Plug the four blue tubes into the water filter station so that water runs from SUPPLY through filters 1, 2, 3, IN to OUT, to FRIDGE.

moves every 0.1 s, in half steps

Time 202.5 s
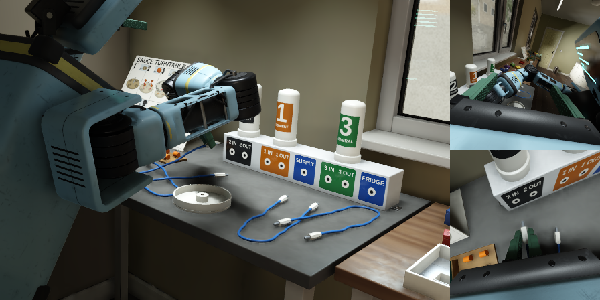C515 R501595620543583536565499424013e514544533 L444512589587507451451498413110e371580624

R539536536502474501500
R535542535500484500500
R523534525500492500500
R510518514
R503506503
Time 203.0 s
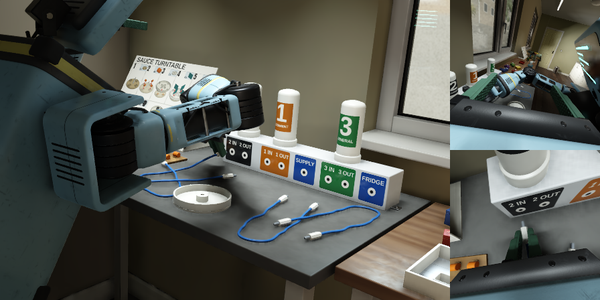C515 R509603627537583542575500434013e515550533 L444512589587507451451497413110e371580624

hold
hold
R508500509
R517500518
R519500519
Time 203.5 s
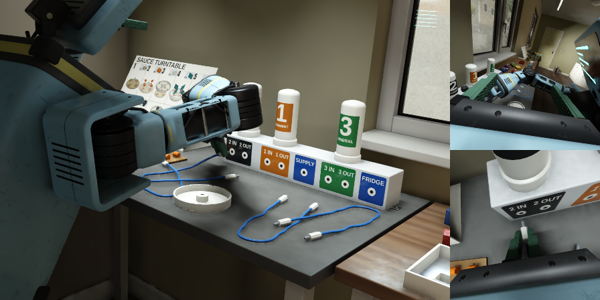C515 R511603629537583542575500434013e514551534 L444512589587507451451498413110e371580624

R516500516
R514500515
R512500515
R511500512501500498500
R511500512
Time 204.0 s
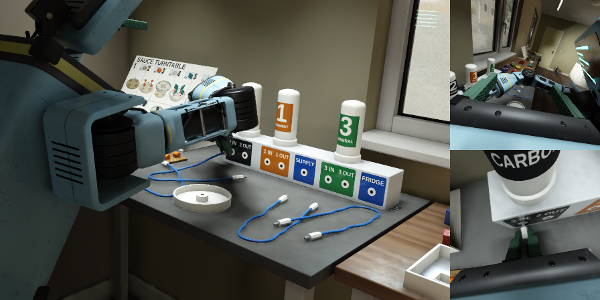C515 R514603632537583541575500434013e512552536 L444512589587507451451498413110e371580624

hold
R506498506503500499500
hold
hold
R513498513505500497500
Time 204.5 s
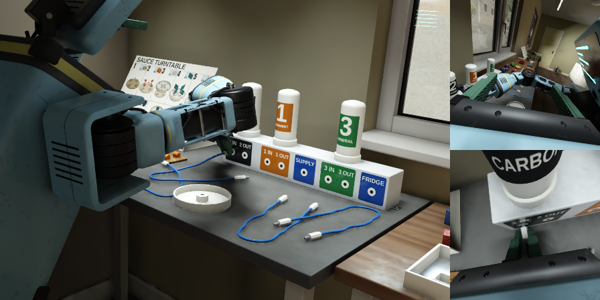C515 R514603633537583541575500433013e512552536 L444512589587507451451498413110e371580624

R519498519506500496500
R522496524506500496500
R522496524506500496500
R523496525
R523494525508500494500
